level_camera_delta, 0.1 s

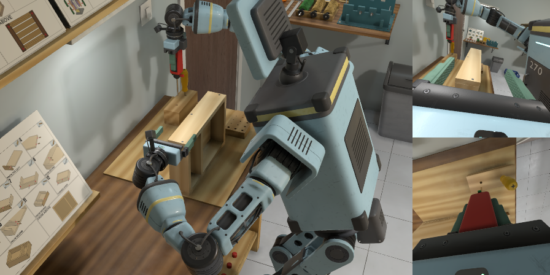R -118 1009 1918, 1 100 0, 38 -1 92, 42. L -91 974 1382, 38 0 92, 92 0 -38, 105. Base. Camera 1281, 0 58 81, 100 0 0

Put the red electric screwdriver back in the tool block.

R495527502500500501490 L500500500 B500500500
